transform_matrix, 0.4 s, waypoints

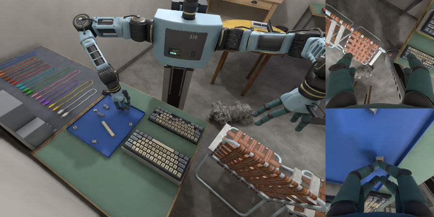R 314 -280 32, 0 26 -97, -100 1 0, 0, tips 18 -7 131, 19 6 131, -19 7 131, -19 -7 131. L 496 340 298, 0 0 -100, 0 -100 0, 112, tips 19 66 131, 19 -66 131, -19 -66 131, -19 66 131. Base. Camera 834 -35 688, -64 -4 -77, -13 99 6
right matrix: -0.007 -1.000 -0.002 0.314 -0.967 0.006 0.256 -0.280 -0.256 0.004 -0.967 0.032; gripper: 0.000; thumb: 0.018 -0.007 0.131; index: 0.019 0.006 0.131; middle: -0.019 0.007 0.131; ring: -0.019 -0.007 0.131
left matrix: 1.000 0.000 -0.002 0.496 0.000 -1.000 0.000 0.340 -0.002 0.000 -1.000 0.298; gripper: 0.112; thumb: 0.019 0.066 0.131; index: 0.019 -0.066 0.131; middle: -0.019 -0.066 0.131; ring: -0.019 0.066 0.131
base: 0.000 0.000 0.000

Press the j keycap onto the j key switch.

right matrix: 0.036 -0.999 -0.012 0.313 -0.964 -0.038 0.263 -0.275 -0.263 0.002 -0.965 0.042; thumb: 0.018 -0.001 0.128; index: 0.019 -0.004 0.126; middle: -0.019 -0.004 0.126; ring: -0.019 0.004 0.126
left matrix: 1.000 0.000 -0.003 0.497 0.000 -1.000 0.000 0.339 -0.003 0.000 -1.000 0.298
